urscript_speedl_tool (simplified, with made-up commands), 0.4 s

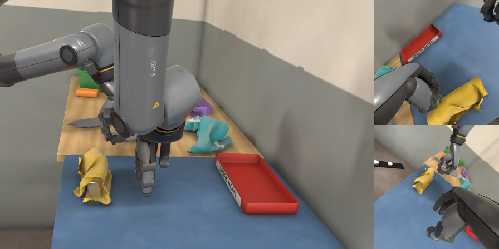R -40 363 781, 0 100 1, -15 -1 99, 40, tips 17 18 124, 26 75 124, 6 75 124, -13 40 67. L -140 374 1020, -28 96 -6, -94 -29 -17, 0, tips 18 -42 118, 24 -55 121, 6 -56 120, -14 -42 56. Camera 494, 3 30 95, 100 -10 0

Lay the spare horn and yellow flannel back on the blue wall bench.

right: speedl(in_tool([0.000, 0.000, 0.000, 0.00, 0.00, 0.00]), a=5)
right: rq_move(148)
right: set_thumb([0.000, 0.000, 0.000])
right: set_index([0.000, 0.000, 0.000])
right: set_middle([0.000, 0.000, 0.000])
right: set_ring([0.000, 0.000, 0.000])
left: speedl(in_tool([-0.001, -0.055, 0.077, 0.18, 0.00, 0.00]), a=5)
left: rq_move(236)
left: set_thumb([-0.005, 0.034, 0.017])
left: set_index([-0.001, -0.008, 0.009])
left: set_middle([0.000, -0.003, 0.012])
left: set_ring([0.000, 0.005, 0.027])
